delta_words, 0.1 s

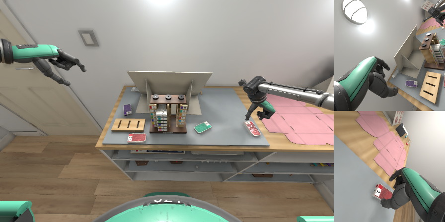R 477 471 381, -1 98 -21, 100 1 4, 40, tips 15 9 124, 15 85 125, 6 44 74, -10 40 66, -22 39 59. L -338 211 371, 22 94 26, -61 34 -71, 38, tips 15 -10 124, 16 -83 126, 6 -43 74, -10 -40 66, -21 -39 59. Base. Head 0 45. Camera 545, 0 74 68, 100 0 0

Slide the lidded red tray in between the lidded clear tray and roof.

R left 1 down 8 away 1 ccw 1 open 1t500500500i500500500m500500500r500501500l500501500 L right 0 close 1t500500500i500500500m500500500r500500499l500500500 B500500500
